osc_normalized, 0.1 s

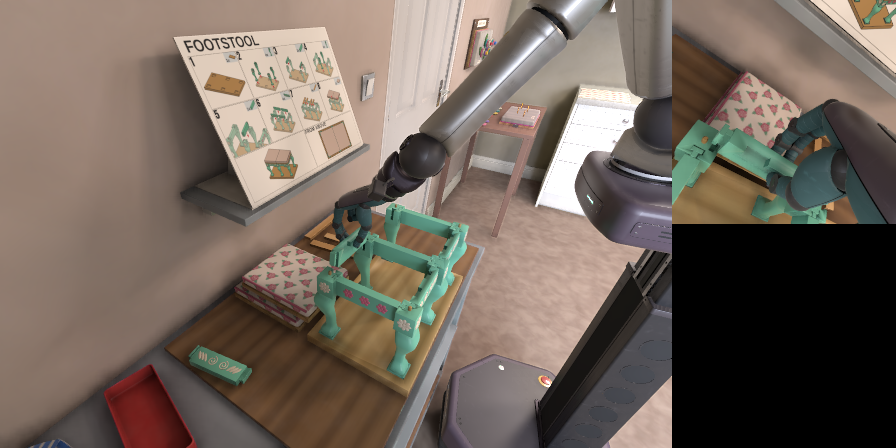R 586 239 243, 2 7 -100, 98 -22 1, 12, tips 16 32 124, 24 59 125, 6 59 125, -10 43 56, -22 42 51. Base. Camera 411 785 659, 30 -78 -55, -93 -36 1

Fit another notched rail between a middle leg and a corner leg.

[0.000, 0.000, -0.010, 0.000, 0.000, 0.000, 1.00, 0.000, 0.000, 0.000, 0.000, 0.000, 0.000, 0.000, 0.000, 0.000, 0.000, 0.000, 0.000, 0.000, 0.000, 0.000, 0.000, 0.000, 0.000]
